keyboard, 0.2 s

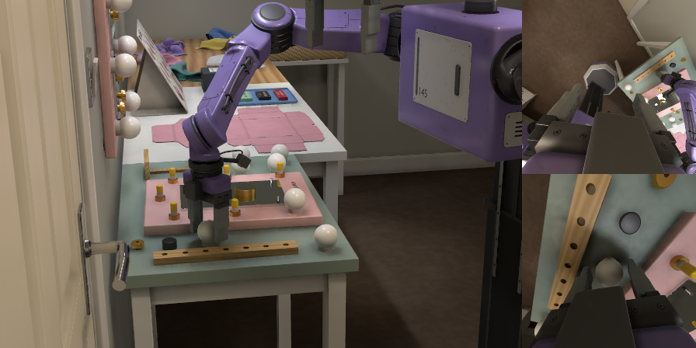R -119 632 1579, 0 100 0, -71 0 71, 65. L 121 208 1299, 0 100 0, -73 0 68, 94. Base. Camera 662, -1 31 95, 100 2 0

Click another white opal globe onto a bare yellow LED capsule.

R> x40
